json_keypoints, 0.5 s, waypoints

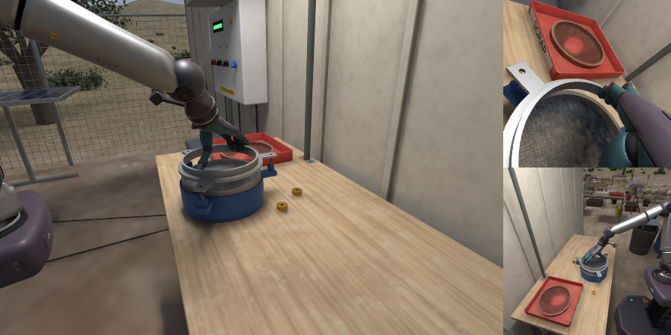R 530 -78 905, -2 3 -100, 87 49 -1, 96, tips 16 -29 112, 21 130 107, 4 130 108, -12 130 105, -30 124 85. Base. Camera 243 -674 1162, 50 77 -39, 83 -56 -4
{"arm": {"points": [532.9, -80.8, 1024.8, 479.7, -106.3, 905.3, 580.6, -49.0, 904.5], "thumb": [15.6, -29.4, 111.6], "index": [20.8, 130.2, 106.7], "middle": [4.1, 130.5, 108.2], "ring": [-12.2, 129.6, 105.3], "little": [-30.4, 124.0, 84.7]}, "base": [0.0, 0.0, 0.000]}

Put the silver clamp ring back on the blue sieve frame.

{"arm": {"points": [532.0, -82.5, 1014.7, 478.1, -107.9, 895.5, 578.4, -49.7, 894.1], "thumb": [24.6, -56.4, 80.6], "index": [22.1, 136.3, 101.9], "middle": [1.3, 142.2, 100.5], "ring": [-16.2, 149.6, 86.3], "little": [-30.6, 124.9, 83.4]}, "base": [0.0, 0.1, 0.000]}
